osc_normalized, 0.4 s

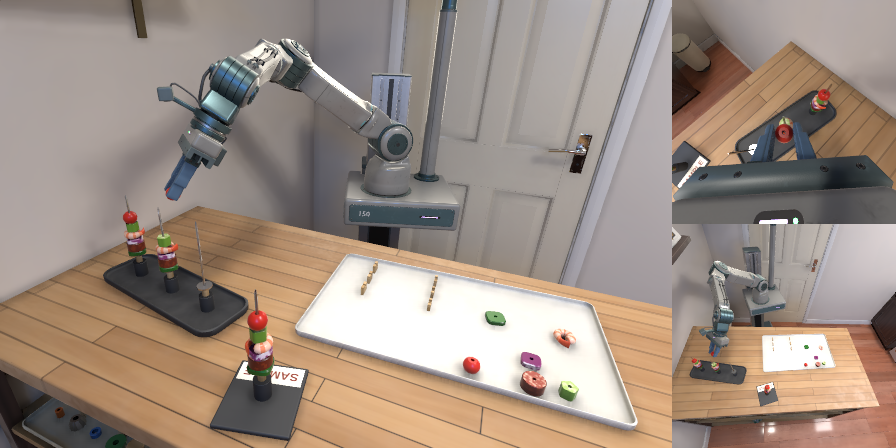R 614 -427 220, 30 -49 -82, -86 -51 0, 25. Camera 1259 -88 471, -90 -5 -42, -7 100 3

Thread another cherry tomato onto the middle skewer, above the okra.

[0.078, -0.132, -0.019, 0.000, 0.000, 0.000, 0.55]
